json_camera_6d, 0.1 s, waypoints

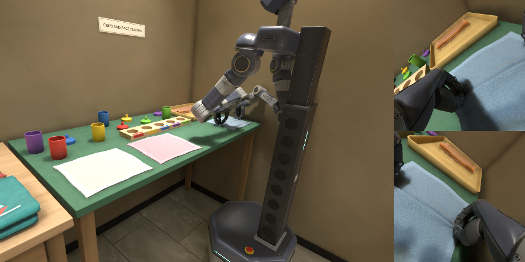R 293 -92 1548, -11 94 31, -77 -28 58, 2, tips 17 39 122, 21 56 125, 4 56 124, -13 53 122, -28 55 109. L 159 -51 1401, -5 93 38, 77 28 -58, 0, tips 16 -45 120, 21 -56 124, 4 -57 124, -12 -55 122, -27 -57 109. Base. Camera 417, 7 -94 -33
{"right": {"position": [0.293, -0.092, 1.548], "rotation": [-0.632, 0.174, -0.755, -0.767, -0.278, 0.578], "gripper": 0.002, "thumb": [0.017, 0.039, 0.122], "index": [0.021, 0.056, 0.125], "middle": [0.004, 0.056, 0.124], "ring": [-0.013, 0.053, 0.122], "little": [-0.028, 0.055, 0.109]}, "left": {"position": [0.159, -0.051, 1.401], "rotation": [0.641, -0.259, 0.723, 0.766, 0.278, -0.580], "gripper": 0.000, "thumb": [0.016, -0.045, 0.120], "index": [0.021, -0.056, 0.124], "middle": [0.004, -0.057, 0.124], "ring": [-0.012, -0.055, 0.122], "little": [-0.027, -0.057, 0.109]}, "base": [0.000, 0.000, 0.000]}

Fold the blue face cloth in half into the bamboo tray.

{"right": {"position": [0.293, -0.091, 1.549], "rotation": [-0.632, 0.173, -0.755, -0.768, -0.273, 0.580], "gripper": 0.000, "thumb": [0.016, 0.036, 0.123], "index": [0.021, 0.051, 0.124], "middle": [0.004, 0.055, 0.125], "ring": [-0.013, 0.051, 0.122], "little": [-0.028, 0.052, 0.109]}, "left": {"position": [0.159, -0.050, 1.402], "rotation": [0.641, -0.258, 0.723, 0.766, 0.277, -0.580], "gripper": 0.005, "thumb": [0.016, -0.037, 0.123], "index": [0.021, -0.055, 0.125], "middle": [0.004, -0.058, 0.124], "ring": [-0.012, -0.053, 0.122], "little": [-0.027, -0.057, 0.109]}, "base": [0.000, 0.000, 0.000]}
